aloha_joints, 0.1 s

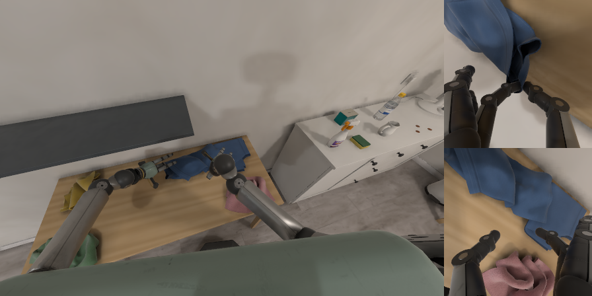R joints 8 10 -42 111 15 -83 69, 515 -14 152, 48 13 -87, 69 -66 29, 60, tips 0 -40 145, 23 100 131, 0 38 147, -23 103 129. L joints 2 37 -10 90 -40 -19 -5, 593 275 86, 63 -39 -67, -12 80 -59, 0, tips 0 16 145, 23 -78 145, 0 -1 145, -23 -85 143. Torso joints 864. Base. Head -6 52. Camera 132 -8 804, 61 -6 -79, -10 -99 0
[0.039, 0.640, -0.179, 1.579, -0.697, -0.328, -0.080, 0.00, 0.000, 0.016, 0.145, 0.023, -0.078, 0.145, 0.000, -0.001, 0.145, -0.023, -0.085, 0.143, 0.140, 0.173, -0.738, 1.933, 0.259, -1.454, 1.211, 0.48, 0.000, -0.040, 0.145, 0.023, 0.100, 0.131, 0.000, 0.038, 0.147, -0.023, 0.103, 0.129, 0.864, 0.000, 0.000, 0.000, -0.105, 0.908]

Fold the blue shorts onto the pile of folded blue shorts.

[0.042, 0.637, -0.183, 1.581, -0.696, -0.335, -0.080, 0.00, 0.000, -0.009, 0.132, 0.023, -0.078, 0.145, 0.000, 0.031, 0.121, -0.023, -0.089, 0.140, 0.132, 0.169, -0.723, 1.933, 0.254, -1.451, 1.203, 0.48, 0.000, -0.040, 0.145, 0.023, 0.103, 0.128, 0.000, 0.038, 0.147, -0.023, 0.102, 0.129, 0.864, -0.026, 0.044, 0.095, -0.103, 0.906]
